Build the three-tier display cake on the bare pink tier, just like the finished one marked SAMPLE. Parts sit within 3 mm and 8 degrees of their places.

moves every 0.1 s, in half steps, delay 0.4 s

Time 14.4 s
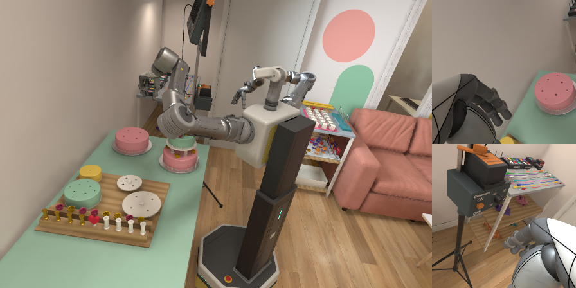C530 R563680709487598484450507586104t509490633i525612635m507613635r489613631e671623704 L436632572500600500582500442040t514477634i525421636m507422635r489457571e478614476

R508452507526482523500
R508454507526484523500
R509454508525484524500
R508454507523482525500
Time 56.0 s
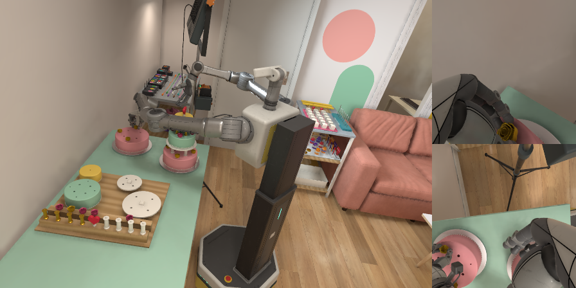C530 R457672682431541441531591527104t509490633i525612635m506613635r489613631e569641709 L397731673496600502591505458023t515469634i526431635m507429636r489453560e447666577

Lt499505500i500495500m500495500
Lt499505500i500495500r500502505
Lt499503500r500501505
Lr500501506
L503486495i499499500r500501505
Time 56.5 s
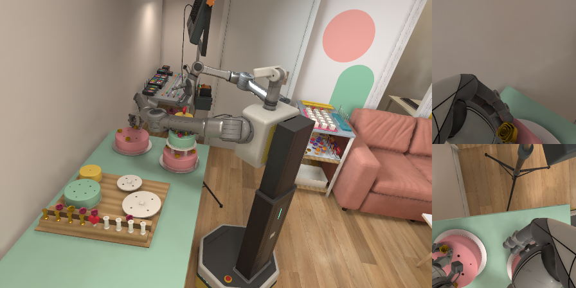C530 R457672682431541441531591527104t509490633i525612635m506613635r489613631e569641709 L397731673496600502591504458028t515472634i526428635m507427636r489453560e447666578

L502464490m500500499r500502505
L498450468500496500500t500501500i500498500m500499499r500502504
L492450437500490500500
L488466406500486500500i500499500
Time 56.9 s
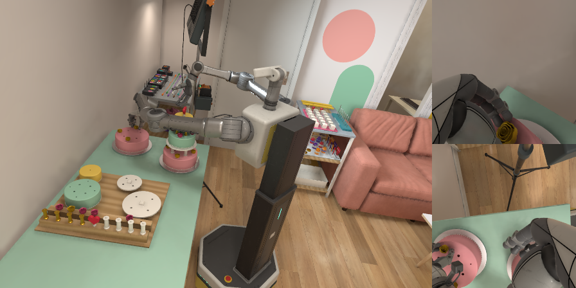C530 R457672682431541441531591527104t509490633i525612635m506613635r489613631e569641709 L397730673496600502591504458035t514475634i526424635m507423636r489455567e447666577

L486482390500484500500
L485494386499484498500
L485498386499484498500
L486498388499482498500e494500417
